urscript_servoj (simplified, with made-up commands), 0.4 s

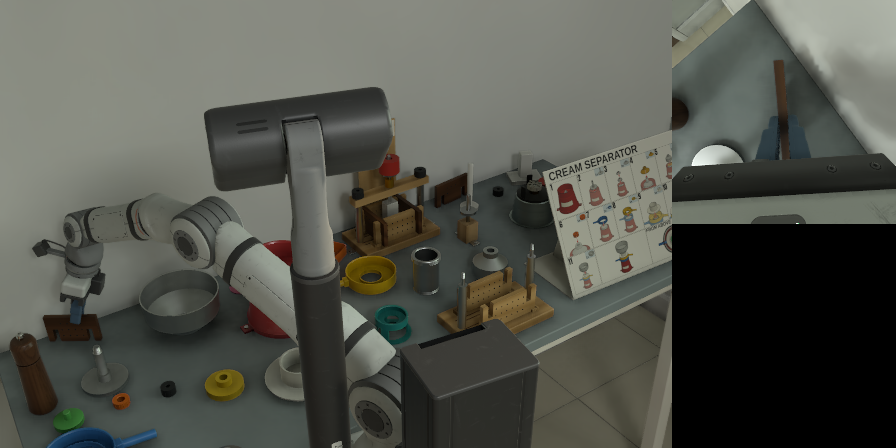R joints -31 60 53 13 53 -41, 705 437 76, 12 28 -95, 91 -41 0, 9. Torso joints 420. Base. Camera -739 355 1065, 81 -28 -52, -36 -93 -6
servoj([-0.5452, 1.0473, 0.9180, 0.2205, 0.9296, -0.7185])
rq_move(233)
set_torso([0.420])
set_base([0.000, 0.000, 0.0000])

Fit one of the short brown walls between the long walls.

servoj([-0.5195, 0.8774, 1.0369, 0.2095, 0.9769, -0.6927])
rq_move(254)
